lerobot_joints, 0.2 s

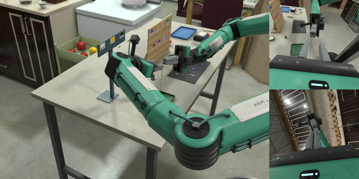R joints 53 43 -79 116 -85 -17 -117, 560 15 309, 48 85 21, -4 26 -96, 1. L joints 73 41 -75 85 145 -74 98, 584 82 321, -39 -85 -34, -91 42 -1, 30. Torso joints 707. Camera 371 952 811, 27 -78 -56, -94 -33 1
{"right_j1.pos": 53.1, "right_j2.pos": 42.5, "right_j3.pos": -78.5, "right_j4.pos": 115.7, "right_j5.pos": -84.8, "right_j6.pos": -16.9, "right_j7.pos": -116.9, "right_grip.pos": 1, "left_j1.pos": 73.4, "left_j2.pos": 40.6, "left_j3.pos": -75.1, "left_j4.pos": 85.1, "left_j5.pos": 145.3, "left_j6.pos": -74.1, "left_j7.pos": 98.2, "left_grip.pos": 27, "t1.pos": 706.8}

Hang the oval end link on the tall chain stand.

{"right_j1.pos": 64.0, "right_j2.pos": 46.6, "right_j3.pos": -87.0, "right_j4.pos": 119.0, "right_j5.pos": -57.6, "right_j6.pos": -17.1, "right_j7.pos": -126.4, "right_grip.pos": 0, "left_j1.pos": 73.9, "left_j2.pos": 41.1, "left_j3.pos": -74.6, "left_j4.pos": 82.9, "left_j5.pos": 146.0, "left_j6.pos": -76.8, "left_j7.pos": 97.3, "left_grip.pos": 27, "t1.pos": 707.9}
